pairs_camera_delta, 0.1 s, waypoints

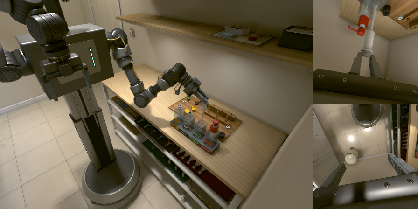R -304 -51 582, 2 79 61, 75 -42 51, 110. L 258 -28 851, 73 68 3, 48 -54 69, 20. Base. Camera 819, -2 -79 -61

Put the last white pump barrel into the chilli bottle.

R: position x=+1 y=+0 z=+1 | L: position x=+5 y=+18 z=+20 rotation rx=+2.4 ry=-2.8 rz=-2.2 grip=-6 | base forward=+0 left=+0 turn_left=+0.0
